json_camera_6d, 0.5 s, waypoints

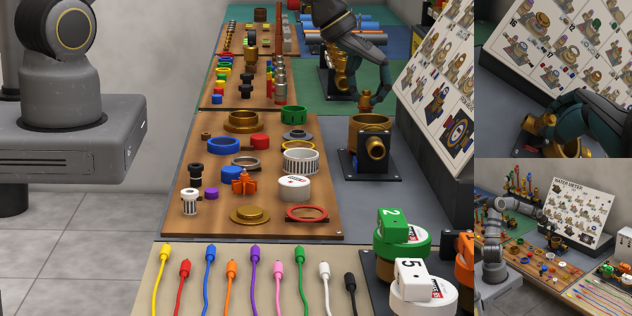R 221 -105 1359, -3 94 35, 96 13 -26, 17, tips 14 24 104, 21 54 105, 5 53 105. Base. Camera 1264, 0 -95 -32
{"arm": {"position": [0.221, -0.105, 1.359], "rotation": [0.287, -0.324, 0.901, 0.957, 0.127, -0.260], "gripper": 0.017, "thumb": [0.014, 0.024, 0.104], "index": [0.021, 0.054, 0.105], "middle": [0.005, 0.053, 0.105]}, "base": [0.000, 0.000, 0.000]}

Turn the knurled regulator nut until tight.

{"arm": {"position": [0.223, -0.107, 1.360], "rotation": [0.999, -0.014, 0.044, 0.046, 0.326, -0.944], "gripper": 0.002, "thumb": [0.014, 0.040, 0.099], "index": [0.019, 0.045, 0.103], "middle": [0.005, 0.045, 0.102]}, "base": [0.000, 0.000, 0.000]}
